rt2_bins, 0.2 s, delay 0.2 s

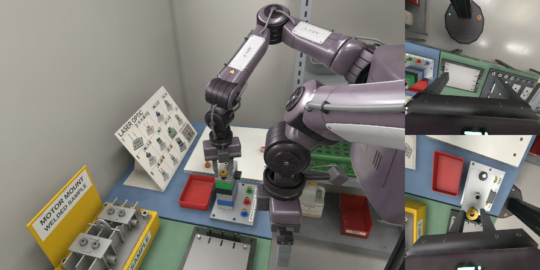R 460 -186 172, 0 0 -100, -98 -19 0, 35. L 323 132 303, 0 0 -100, 0 100 0, 110. Base. Camera 387 491 782, 15 -82 -56, -99 -12 -9

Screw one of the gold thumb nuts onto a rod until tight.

0 128 128 128 128 128 212 174 128 128 128 128 128 128 0 128 128 128
